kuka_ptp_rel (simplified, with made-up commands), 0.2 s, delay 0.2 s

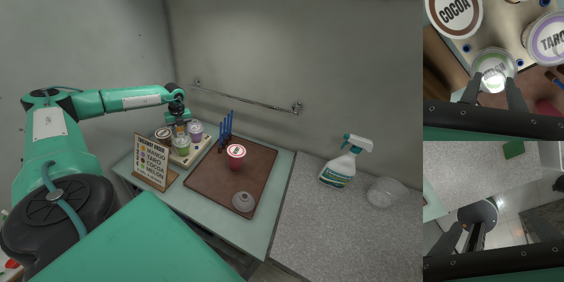R joints -23 133 36 111 -52 80 -140, 487 -309 449, 0 0 -100, 0 -100 0, 110. L joints 83 83 -93 97 -92 80 -105, 501 572 173, 1 0 -100, 87 -49 1, 40. Torso joints 744. Base. Head 40 42. Camera 115 52 692, 57 48 -67, 64 -77 0

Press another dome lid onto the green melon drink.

R: PTP_REL {A1 0.26, A2 -0.22, A3 -0.08, A4 0.28, A5 -0.08, A6 0.02, A7 0.10}
L: PTP_REL {A1 0.06, A2 0.25, A3 0.13, A4 0.34, A5 -0.04, A6 0.13, A7 0.10}
L: GRIP(54.3)
